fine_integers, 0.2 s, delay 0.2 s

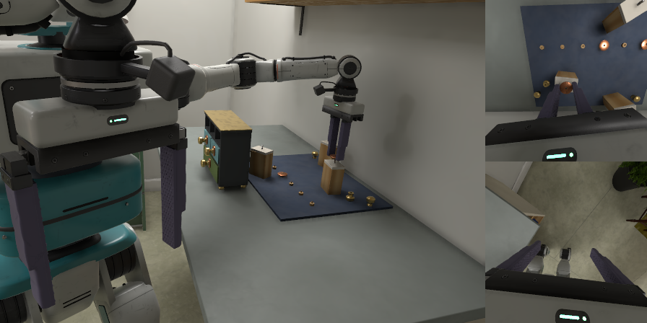R 430 -96 260, 0 0 -100, 0 -100 0, 128. L 216 729 130, 0 0 -100, -93 36 0, 32. Base. Camera 735 -245 497, -63 69 -36, 72 69 6
42963,-9648,26039,-31396,16,-20,12800,21608,72907,12988,-17733,25872,2,3165,0,0,0

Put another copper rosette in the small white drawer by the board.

42964,-9640,26034,-31399,13,-18,12800,21644,72922,12512,-17756,25939,-59,2177,-32,-8,2
